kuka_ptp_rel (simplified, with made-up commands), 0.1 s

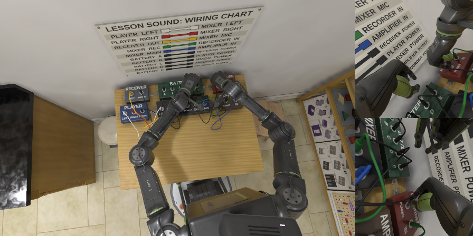R joints 56 31 -57 75 35 -57 1, 656 -221 898, 21 -33 -92, 85 52 1, 0, tips 15 39 125, 16 54 126, 6 43 74, -10 40 66, -21 39 59. L joints 73 11 -86 63 45 -21 33, 671 -87 971, 36 -31 -88, -66 57 -48, 6, tips 15 -32 124, 16 -62 125, 7 -43 75, -10 -40 66, -21 -39 60. Torso joints 466. Base. Camera 291 120 1965, 20 -6 -98, -27 -96 0

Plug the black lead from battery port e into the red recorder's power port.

L: GRIP(6.2)
